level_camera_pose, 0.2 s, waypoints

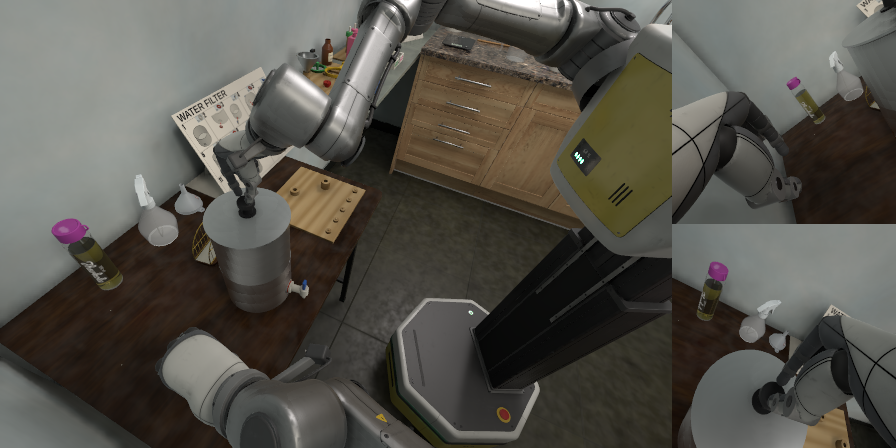R -137 389 422, 0 100 0, -78 -1 63, 4, tips 16 36 134, 17 65 136, 7 47 80, -11 44 71. L -157 487 152, -32 93 19, 80 38 -46, 16, tips 15 -28 134, 16 -74 135, 7 -46 80, -11 -44 71. Base. Camera 710, 6 73 68, 100 -9 0
R466597356500600500422499563004t500500500i500500500m500500500r500500500 L461622288468593519580538454016t500500500i500500500m500500500r500500500 B500500500

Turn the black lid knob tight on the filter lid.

R466598356500600500401500516004t500501500i500501501 L461622288468593519580537454016t500501500r500501499
